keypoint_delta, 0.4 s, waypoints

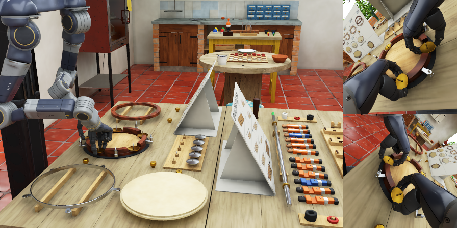R -295 627 1382, 0 100 0, 27 0 96, 40, tips 15 18 124, 24 74 125, 6 74 126, -10 43 56, -22 42 51. L -354 628 1506, 0 100 0, -100 0 -7, 41, tips 15 -18 124, 24 -74 125, 6 -75 125, -10 -42 56, -22 -42 51. Base. Camera 654, 0 33 94, 100 1 0

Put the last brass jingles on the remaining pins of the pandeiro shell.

R501500501498501495500501504t500498500i500502500m500502500r500500500l501499501 L500500500496500500505500500t500503500i500498500m500498500r500501500l501500501 B500500500
